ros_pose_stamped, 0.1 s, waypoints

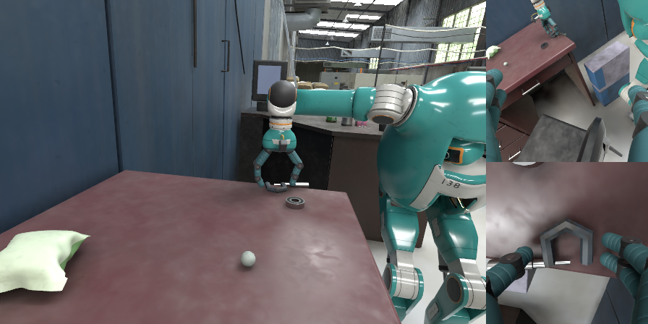R 273 -548 27, 1 1 -100, 23 -97 -1, 72, tips 0 -45 145, 12 44 147, -12 44 147. L 408 107 241, -28 -88 -39, -80 44 -42, 126, tips 0 75 145, 12 -74 147, -12 -74 147. Camera 1042 -511 297, -95 -17 -28, -18 98 4
right_pose: {position: {x: 0.2730, y: -0.5483, z: 0.0268}, orientation: {x: -0.993, y: -0.117, z: -0.004, w: 0.004}}
right_gripper: {position: 0.0716}
right_thumb: {thumb_x: 0.0000, thumb_y: -0.0451, thumb_z: 0.1451}
right_index: {index_x: 0.0115, index_y: 0.0436, index_z: 0.1465}
right_middle: {middle_x: -0.0115, middle_y: 0.0436, middle_z: 0.1465}
left_pose: {position: {x: 0.4083, y: 0.1067, z: 0.2410}, orientation: {x: 0.322, y: -0.768, z: 0.421, w: 0.358}}
left_gripper: {position: 0.1261}
left_thumb: {thumb_x: 0.0000, thumb_y: 0.0752, thumb_z: 0.1454}
left_index: {index_x: 0.0115, index_y: -0.0741, index_z: 0.1465}
left_middle: {middle_x: -0.0115, middle_y: -0.0741, middle_z: 0.1465}

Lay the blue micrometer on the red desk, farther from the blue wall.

right_pose: {position: {x: 0.2727, y: -0.5485, z: 0.0239}, orientation: {x: -0.993, y: -0.121, z: -0.007, w: 0.003}}
right_gripper: {position: 0.0718}
right_thumb: {thumb_x: 0.0000, thumb_y: -0.0455, thumb_z: 0.1459}
right_index: {index_x: 0.0115, index_y: 0.0432, index_z: 0.1468}
right_middle: {middle_x: -0.0115, middle_y: 0.0432, middle_z: 0.1468}
